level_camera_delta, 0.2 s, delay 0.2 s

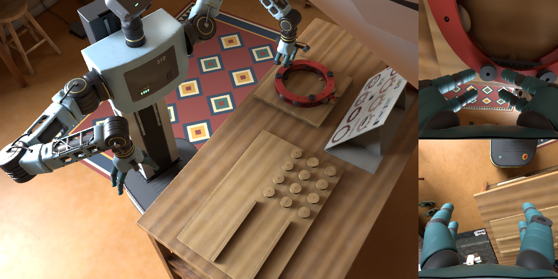R -305 1034 620, 0 100 0, 78 0 62, 112, tips 19 -66 131, 19 66 131, -19 66 131, -19 -66 131. L 237 1192 1236, 0 100 1, -52 1 -86, 34, tips 19 25 110, 19 -25 110, -19 -24 109, -19 25 109. Base. Camera 1248, -6 81 58, 100 7 0

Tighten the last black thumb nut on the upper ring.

R500500500500500500500t500500500r500500500 L500503480500371500500t500501500i500500500m500500500r500500500 B500500500
